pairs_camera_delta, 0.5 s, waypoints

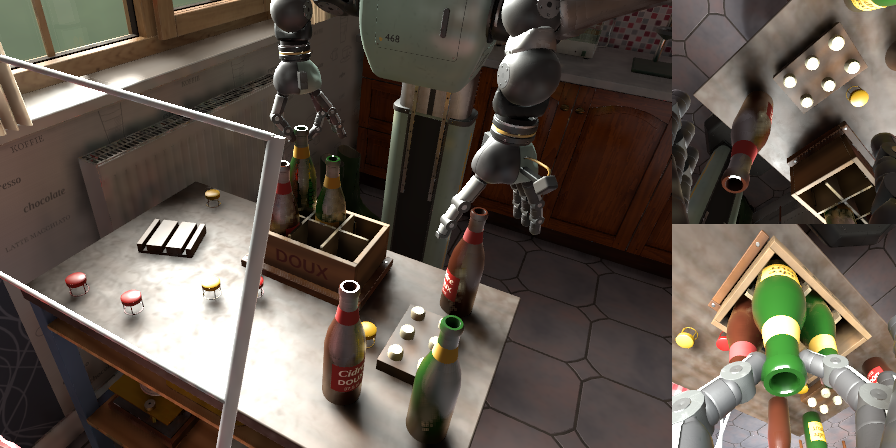R -71 -185 1000, 4 89 46, 95 -18 24, 19, tips 0 -20 144, 23 80 145, 0 17 146, -23 79 145. L 238 -1 766, -5 82 57, -96 12 -27, 126, tips 0 76 145, 23 -74 147, 0 -74 147, -23 -74 147. Base. Camera 702, 5 -82 -57

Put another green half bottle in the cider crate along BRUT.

R: position x=-2 y=+34 z=+24 rotation rx=-0.2 ry=+0.1 rz=+0.0 grip=-14 thumb thumb_x=+0 thumb_y=+17 thumb_z=-7 index index_x=+0 index_y=+0 index_z=+0 middle middle_x=+0 middle_y=-23 middle_z=-11 ring ring_x=+0 ring_y=+0 ring_z=+0 | L: position x=+0 y=+0 z=+0 rotation rx=+0.0 ry=+0.2 rz=+0.1 | base forward=+0 left=+0 turn_left=+0.0
